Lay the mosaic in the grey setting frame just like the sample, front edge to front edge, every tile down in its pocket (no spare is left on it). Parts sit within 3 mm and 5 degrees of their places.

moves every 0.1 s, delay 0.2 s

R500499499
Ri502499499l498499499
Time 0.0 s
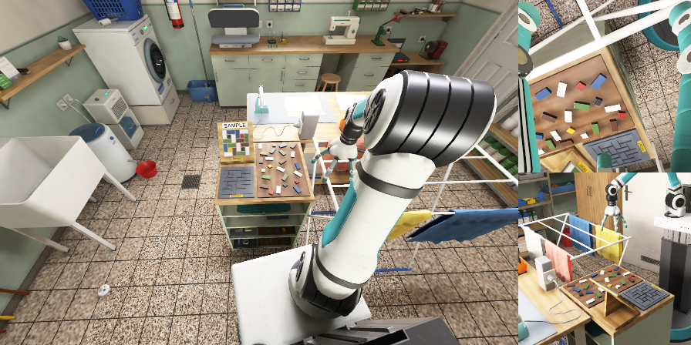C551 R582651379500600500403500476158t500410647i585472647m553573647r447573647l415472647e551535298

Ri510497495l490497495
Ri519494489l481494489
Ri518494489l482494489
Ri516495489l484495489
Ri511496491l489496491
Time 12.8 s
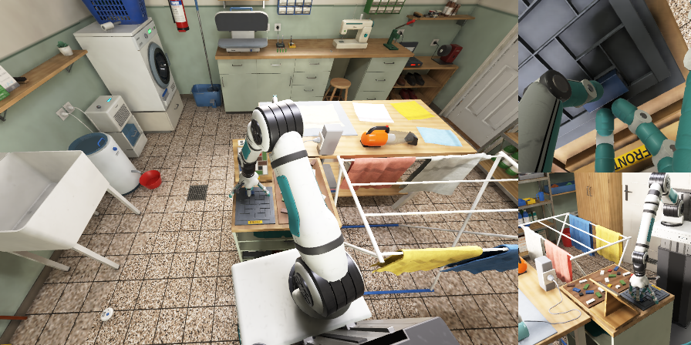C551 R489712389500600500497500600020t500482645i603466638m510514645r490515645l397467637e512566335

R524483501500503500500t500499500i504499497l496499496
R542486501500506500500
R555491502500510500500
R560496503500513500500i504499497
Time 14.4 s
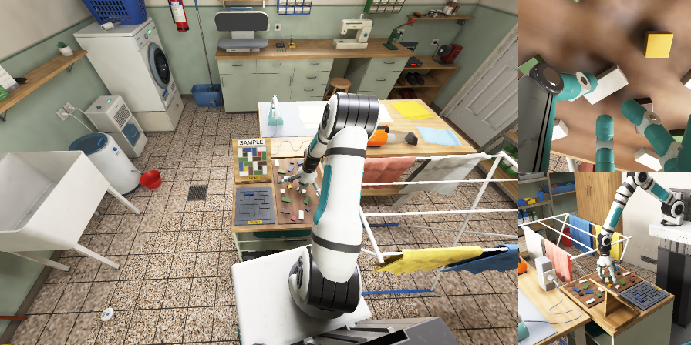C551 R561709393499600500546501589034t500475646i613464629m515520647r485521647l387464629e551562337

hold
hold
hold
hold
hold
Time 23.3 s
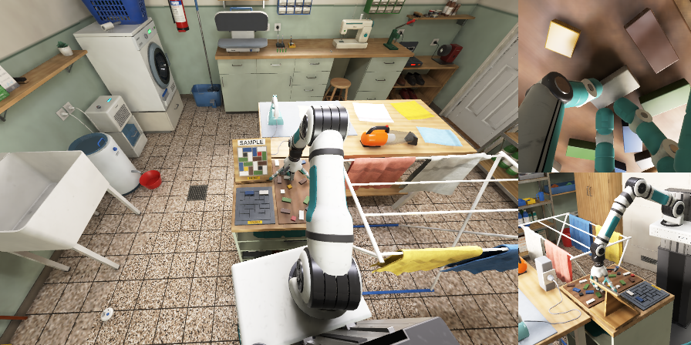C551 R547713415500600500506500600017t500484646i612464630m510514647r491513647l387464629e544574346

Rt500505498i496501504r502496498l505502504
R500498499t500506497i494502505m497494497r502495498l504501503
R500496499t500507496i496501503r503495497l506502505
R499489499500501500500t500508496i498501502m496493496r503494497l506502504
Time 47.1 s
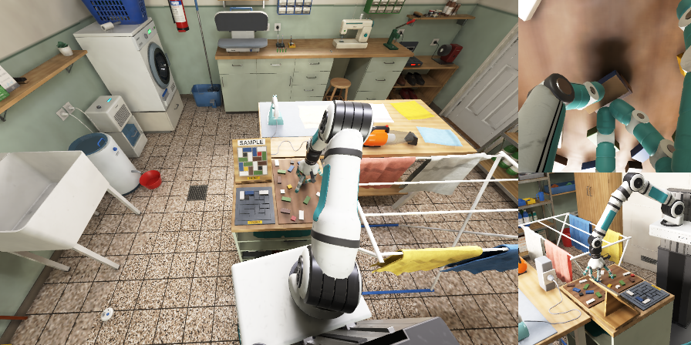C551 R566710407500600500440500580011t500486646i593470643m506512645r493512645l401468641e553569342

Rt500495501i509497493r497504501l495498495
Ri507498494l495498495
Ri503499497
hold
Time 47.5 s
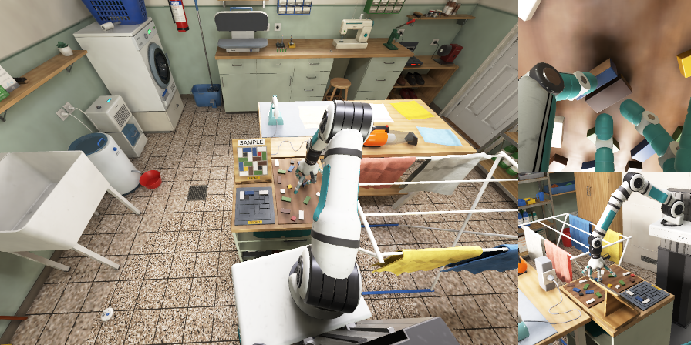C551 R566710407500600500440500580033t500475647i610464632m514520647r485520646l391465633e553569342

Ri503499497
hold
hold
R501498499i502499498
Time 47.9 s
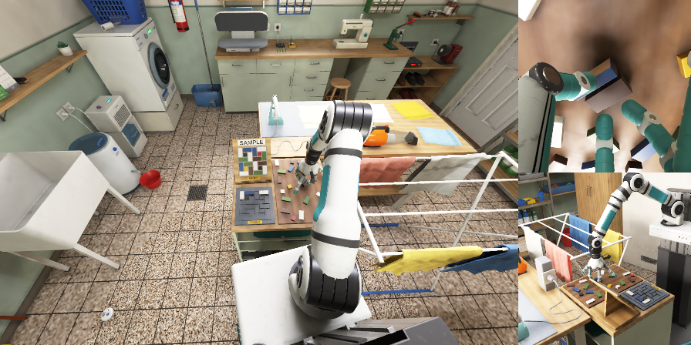C551 R566710407500600500440500580034t500475647i611464631m515520647r485520646l388463629e553569342

R501497499
R500494499
R500491499
R500490499
R500490499
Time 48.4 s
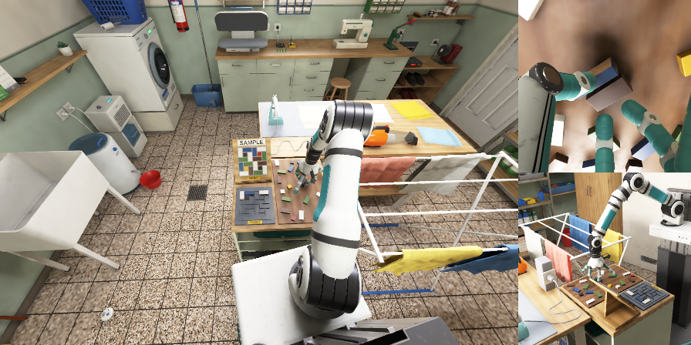C551 R566709407500600500440500580034t500475647i613463629m515520647r485520646l388463629e553568341

R500492499
hold
R500498499
hold
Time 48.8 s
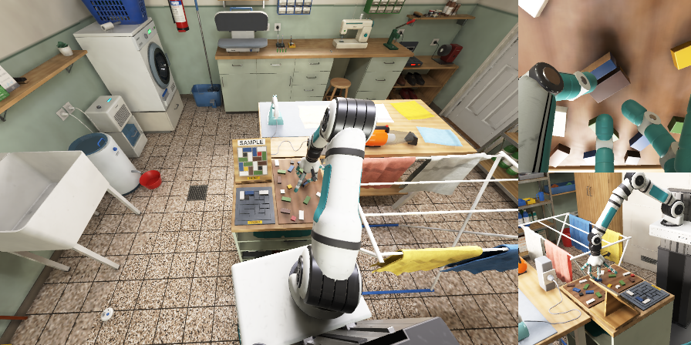C551 R566705407500600500440500580034t500475647i613463629m515520647r485520646l388463629e553566340

hold
R503509495
R506517492
R506517493
R503511496
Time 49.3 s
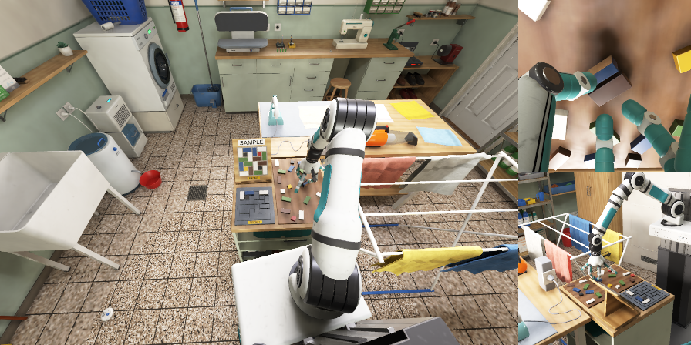C551 R567707406500600500440500580034t500475647i613463629m515520647r485520646l388463629e554567340

R503506495
R505501493
R506499492
R506499491
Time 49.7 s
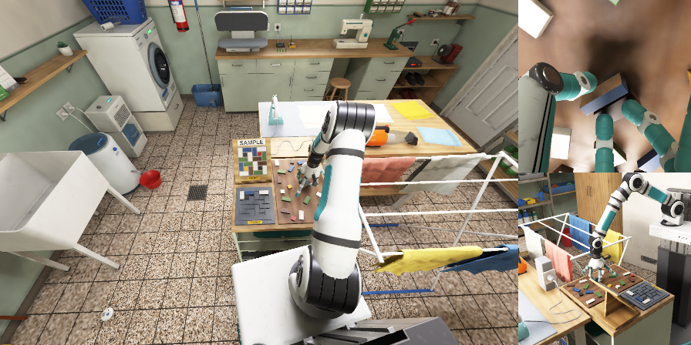C551 R568712404500600500440500580034t500475647i613463629m515520647r485520646l388463629e555569342

R506499490
R506499491
R506499491
R505499492
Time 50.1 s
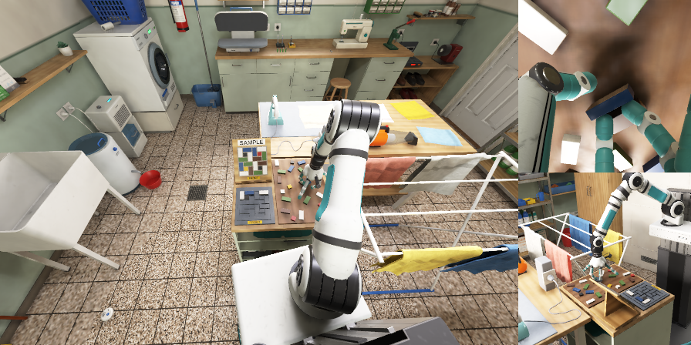C551 R571712400500600500440500580034t500475647i613463629m515521647r486520646l388463629e557568340

R503497495
R501495498
R497494504
R493495508
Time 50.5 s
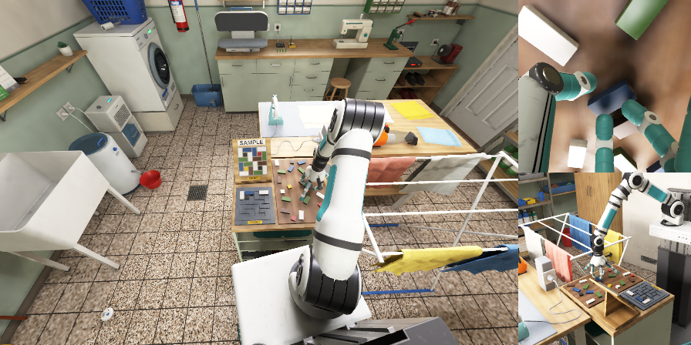C551 R573711398500600500440500580034t500475647i613463629m515520647r486520646l388463629e558567339

R494497506
hold
hold
hold
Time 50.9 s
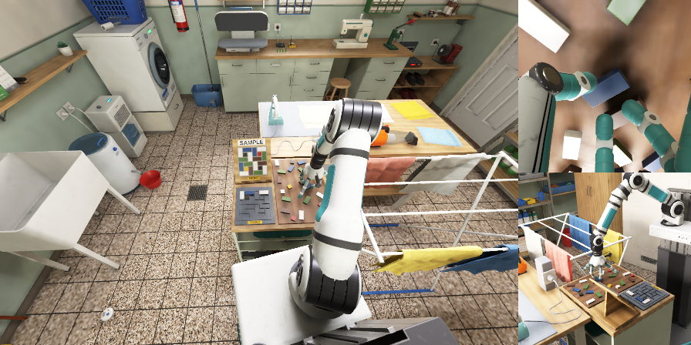C551 R571710400500600500440500580034t500475647i613463629m515520647r486520646l388463629e557566339

R497497498500501500500
R495495498
R495500498500501500500
R497505498
R499505498500501500500
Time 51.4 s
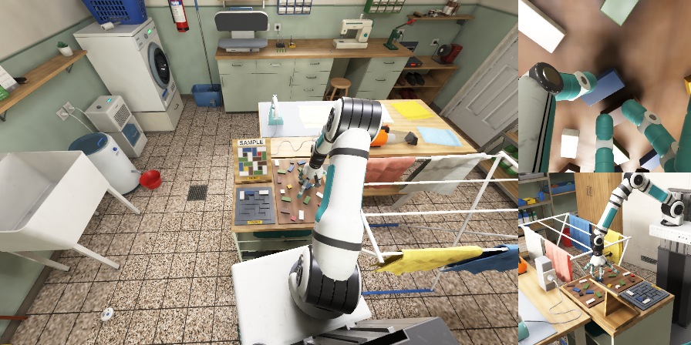C551 R569709400500600500441500581034t500475647i613463629m515520647r486520646l388463629e556566339

hold
hold
hold
R500503500t500504500m498497500r502497500
R500507500t500507500m496494500r504495500
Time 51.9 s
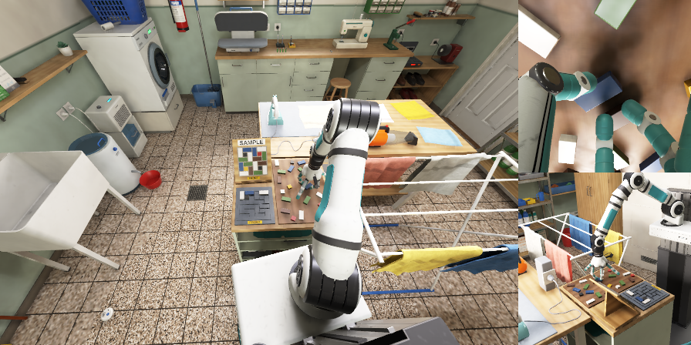C551 R569711400500600500442500581034t500475647i613463629m515520647r486520646l388463629e555567340

R500505499t500510500m494492500r506492500
Rt500501499m499498499r501499499
Rt500506497i498501501m496495497r504495497l502501502
Rt500506497i497501503m497495497l504502504
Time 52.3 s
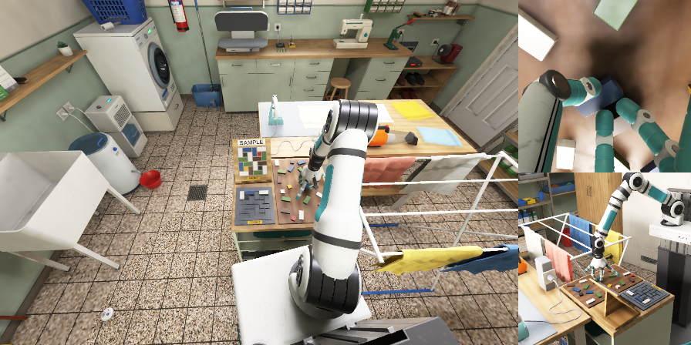C551 R569713400500600500442500581022t500481647i613463629m512516647r489516647l388463629e556568341

Rt500507498i496501504m496495498r503495498l505502505
Rt500496502i503499497m502502502r498503502l498499498
Rt500501499i503499497m499499499r500499499l498499498
Rt500507496i499500500m496494496r504494497l501500501
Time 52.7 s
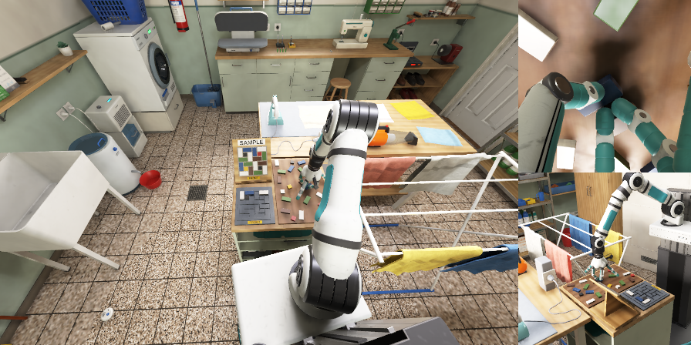C551 R569713400500600500442500581013t500486645i609465633m508512645r492512645l391465633e556568341

R500498499t500512494i494502505m493491494r506491495l506502505
R500495499
R500489499i494502505l506502505
R496483498500499500500i494502505m496492495l506502505
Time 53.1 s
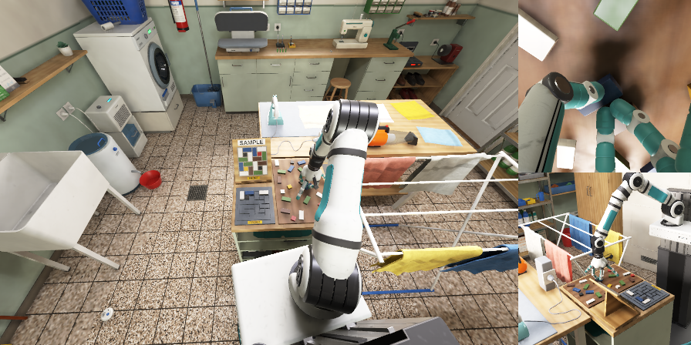C551 R569712400500600500442500581011t500486645i608465634m507512645r493512645l393465634e556568340

R480482495500494500500t500511493i494502504l506502504
R461485490500488500500i494502504
R447490487500482500500i494502504l503501502
R442495486500477500500i493502504l505502503
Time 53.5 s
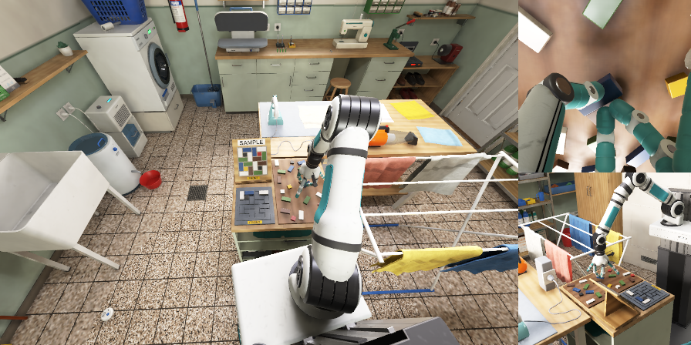C551 R563706398500600500437500577011t500486645i600467639m506511645r493512645l400467640e553563338

R440498486500474500500
R440499485500472501500
R441499486500471501500i497501501l503501502
R442499485499472500500
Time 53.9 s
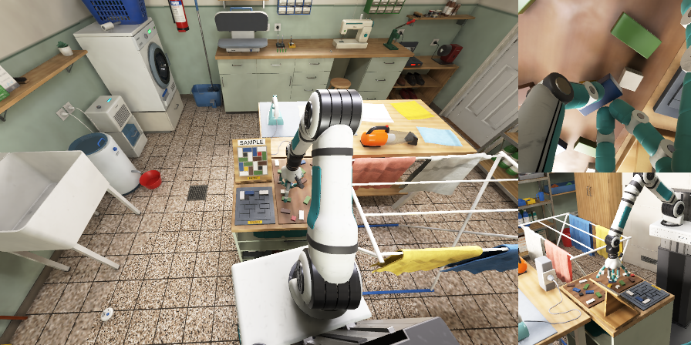C551 R538704393501600500414500551011t500486645i593469643m506511645r493512645l405469643e540558335

R442499486500475500500i497501501
R445500486500478501500
R453502488500483501500
R464504491500488501500l499500499
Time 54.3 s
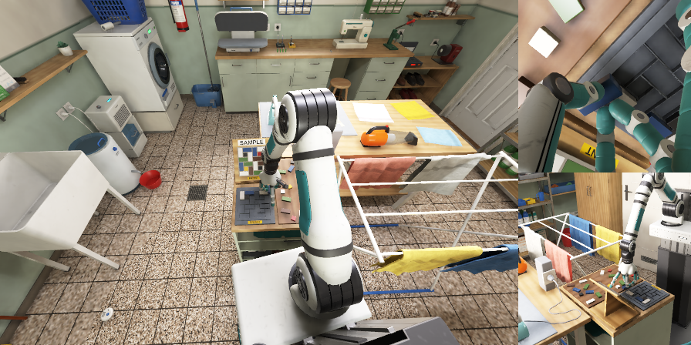C551 R512704387501600500401501513011t500486645i590471644m506512645r493512645l407470644e527557332

R478507494500493501500
R490508497
R497505499500499501500l502500501
hold
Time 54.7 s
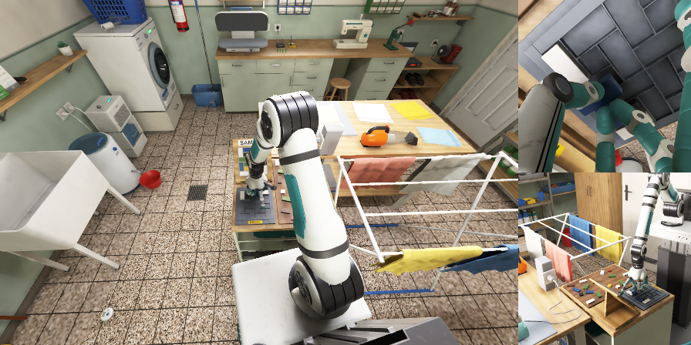C551 R498707384501600500400501497011t500486645i589471645m506512645r493512645l407470644e518558331

hold
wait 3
R502499500
R503499500
hold
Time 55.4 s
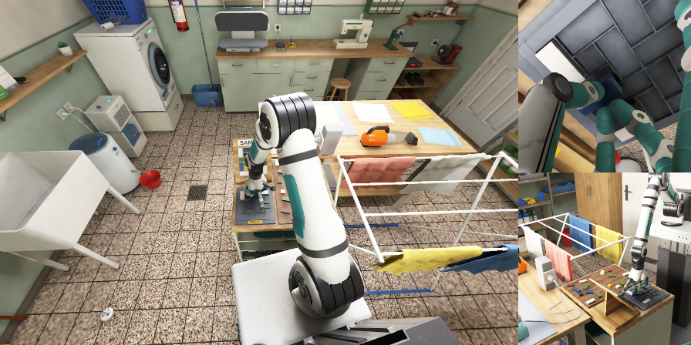C551 R498708384500600500400500496011t500486645i589471645m506512645r493512645l409470645e517560332

hold
hold
R501503499500501500500
R501506499
R501508499
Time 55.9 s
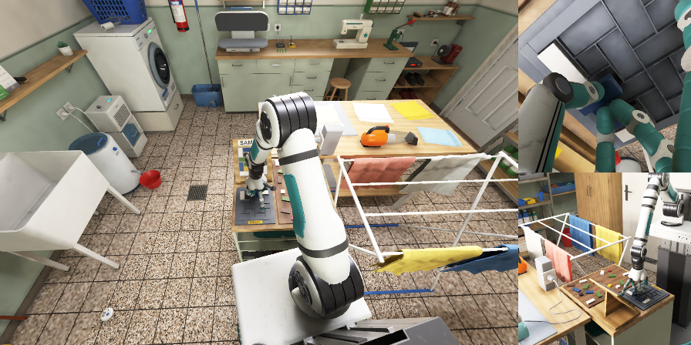C551 R498708384500600500400500496011t500486645i589471645m506512645r493512645l409470645e517560332

R501508499
hold
hold
hold
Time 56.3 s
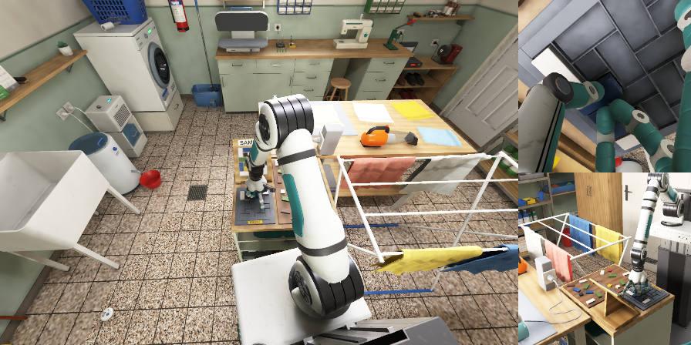C551 R498712384500600500400500497011t500486645i589471645m506512645r493512645l409470645e517562334

hold
R501500499t500509494i502500499m497493496r503494496l498500499
Rt500501498i510497495m502499499r499500499l490497494
R501499499t500493500i515495491m507506501r494506501l487496492
R501497498t500490502i517494488m508509502r492509502l483494488
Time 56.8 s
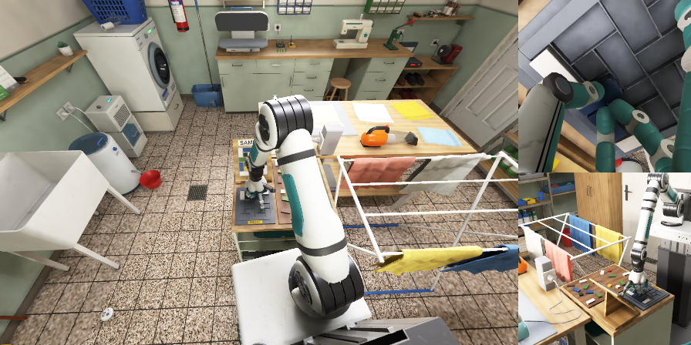C551 R498712384500600500400500497011t500486645i590471645m506511645r493512645l409470645e516562334

R502495492t500490502i514495489m507509502l486495489
R502494487t500495501i510497492m503505501l492497493
R501493486i505499496l496499496
R502492488
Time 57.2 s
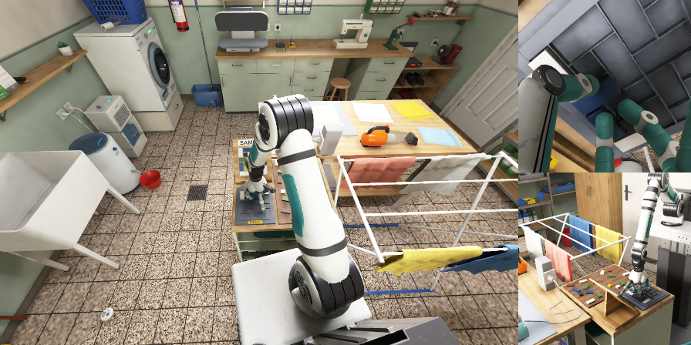C551 R498711382500600500400500497030t500476646i607465633m514519646r486519646l391464633e517561333

R507490490500498500500
R514487490500494500500l496499497
R529489483500484500500
R543492476500474500500l498499498
